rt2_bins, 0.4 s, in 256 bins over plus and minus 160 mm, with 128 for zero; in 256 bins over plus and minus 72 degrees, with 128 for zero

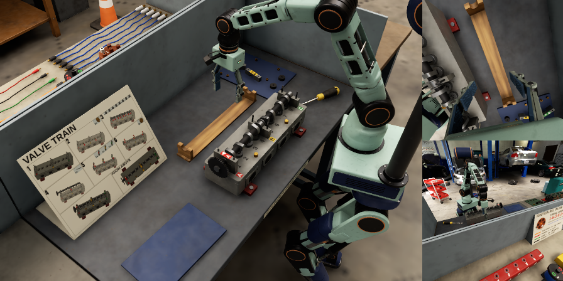R 511 -32 163, -1 1 -100, 92 -38 -1, 91. Base. Camera 159 1109 1140, 24 -65 -72, -94 -34 0

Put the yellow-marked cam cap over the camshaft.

0 134 58 113 129 128 125 88 128 128 128
